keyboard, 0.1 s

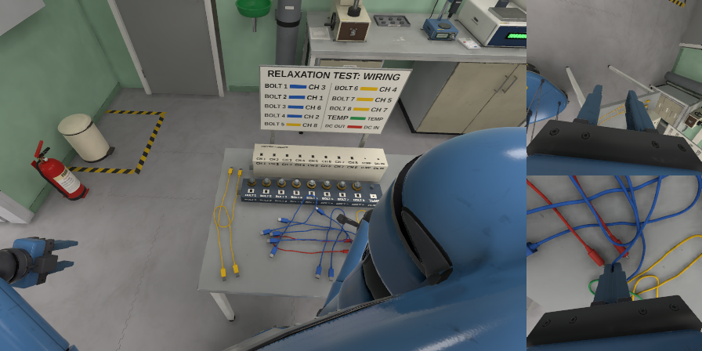R 334 874 359, 6 99 10, 40 -11 91, 3. L -496 632 239, 6 86 50, 12 -51 85, 40. Base. Head -31 52. Camera 1756, 0 79 61, 100 0 0

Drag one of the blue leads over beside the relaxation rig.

R> f2 z21
